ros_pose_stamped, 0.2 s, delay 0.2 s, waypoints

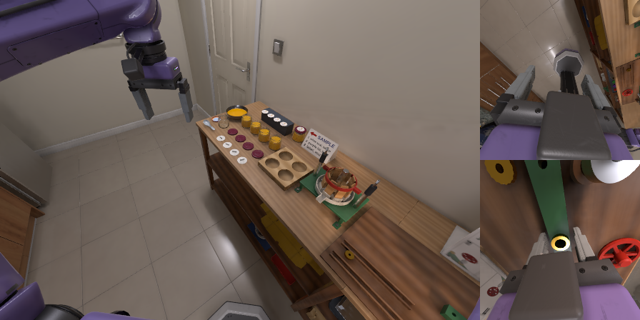R 156 -679 24, 0 0 -100, -65 76 0, 52. L 494 228 482, 0 0 -100, 0 -100 0, 94. Base. Camera 131 9 708, 70 8 -71, 11 -99 0
right_pose: {position: {x: 0.1559, y: -0.6788, z: 0.0237}, orientation: {x: -0.347, y: 0.938, z: 0.000, w: 0.001}}
right_gripper: {position: 0.0517}
left_pose: {position: {x: 0.4936, y: 0.2280, z: 0.4821}, orientation: {x: 1.000, y: 0.000, z: 0.000, w: 0.000}}
left_gripper: {position: 0.0940}
base: {forward: 0.0000, left: 0.0000, turn_left: 0.000}

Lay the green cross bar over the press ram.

right_pose: {position: {x: 0.1558, y: -0.6786, z: 0.0324}, orientation: {x: -0.348, y: 0.938, z: 0.000, w: 0.001}}
right_gripper: {position: 0.0258}
left_pose: {position: {x: 0.4938, y: 0.2278, z: 0.4820}, orientation: {x: 1.000, y: 0.000, z: 0.000, w: 0.000}}
